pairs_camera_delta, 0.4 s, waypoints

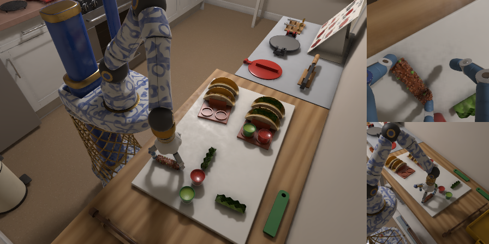R -44 122 892, 8 52 85, 99 -10 -3, 99, tips 0 -64 147, 42 24 147, -51 32 147. Base. Camera 785, 1 -67 -74

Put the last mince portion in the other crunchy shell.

position x=+10 y=-48 z=-29 grip=-19 thumb thumb_x=+0 thumb_y=+5 thumb_z=+0 index index_x=-3 index_y=-1 index_z=-1 middle middle_x=+7 middle_y=-7 middle_z=+0 | base forward=+0 left=+0 turn_left=+0.0
